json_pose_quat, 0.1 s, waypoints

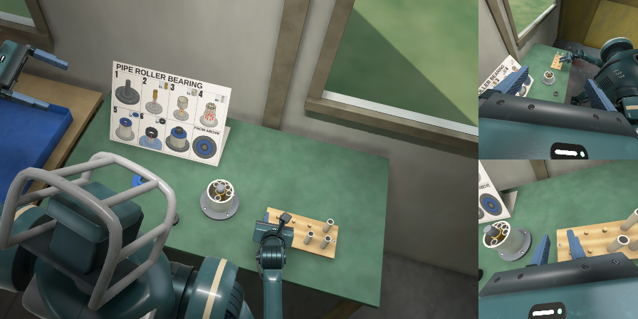R 413 -306 125, 82 8 -56, 8 -100 -1, 34. L 370 264 563, 15 -91 -40, -99 -13 -8, 110. Base. Camera -162 -266 1262, 55 9 -83, 26 -96 7
{"right": {"position": [0.413, -0.306, 0.125], "rotation": [0.025, -0.883, -0.034, -0.468], "gripper": 0.034}, "left": {"position": [0.370, 0.264, 0.563], "rotation": [0.338, 0.614, -0.568, 0.432], "gripper": 0.110}, "base": [0.000, 0.000, 0.000]}

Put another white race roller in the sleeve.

{"right": {"position": [0.409, -0.361, 0.124], "rotation": [-0.007, -0.884, 0.018, -0.468]}, "base": [0.000, 0.000, -0.001]}
